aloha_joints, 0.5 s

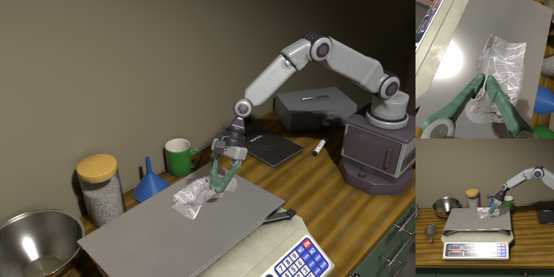R joints 22 53 75 32 28 -53, 587 -176 193, 51 6 -86, 10 -99 -1, 2. Camera 1148 411 844, -57 -63 -52, -72 69 -4
[0.379, 0.932, 1.304, 0.558, 0.482, -0.920, 0.02]

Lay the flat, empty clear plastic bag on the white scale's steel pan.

[0.468, 0.816, 1.182, 0.434, 0.658, -0.748, 0.05]
